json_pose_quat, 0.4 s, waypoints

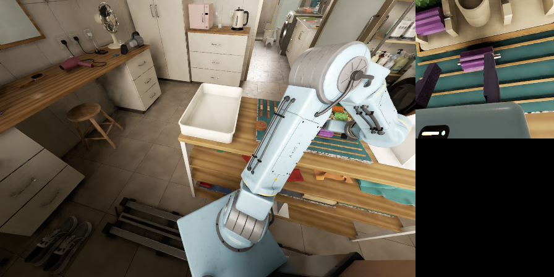R 163 -531 82, 57 -50 -65, -65 -76 1, 66. Base. Camera 11 151 494, 60 -28 -75, -43 -91 0
{"arm": {"position": [0.163, -0.531, 0.082], "rotation": [0.148, 0.852, -0.316, 0.391], "gripper": 0.066}, "base": [0.000, 0.000, 0.000]}

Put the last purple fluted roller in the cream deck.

{"arm": {"position": [0.140, -0.529, 0.082], "rotation": [0.150, 0.851, -0.319, 0.390]}}
